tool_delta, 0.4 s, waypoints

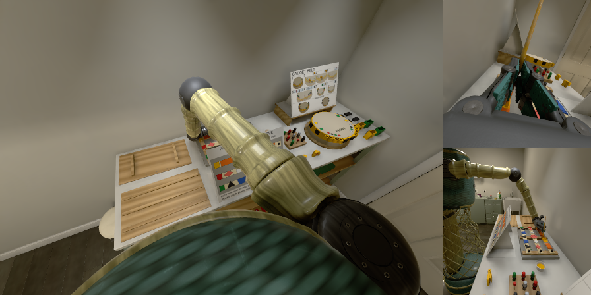R 37 694 800, 92 -8 38, 38 0 -92, 7. Base. Head -27 50. Camera 822, 0 76 65, 100 0 0

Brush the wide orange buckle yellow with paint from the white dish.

R499480500499500499493 B500500500
